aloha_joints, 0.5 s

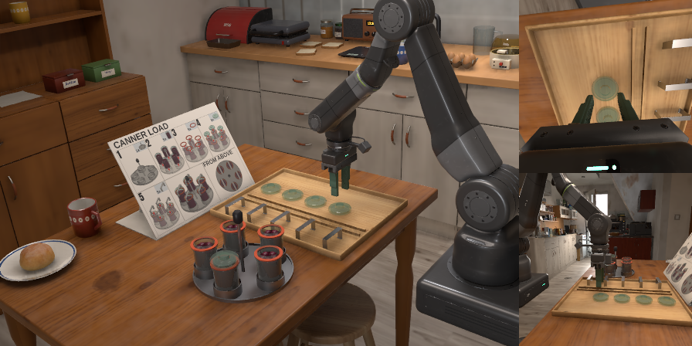R joints 5 38 94 0 48 -5, 514 -101 838, -1 1 -100, 0 100 1, 44. Torso joints 392. Base. Camera -292 1112 1536, 62 -68 -40, -76 -65 -8
[0.081, 0.670, 1.635, 0.009, 0.844, -0.089, 0.40, 0.392, 0.000, 0.000, 0.000]

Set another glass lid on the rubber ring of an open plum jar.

[0.082, 0.703, 1.645, 0.000, 0.797, -0.085, 0.40, 0.392, 0.000, 0.000, 0.000]
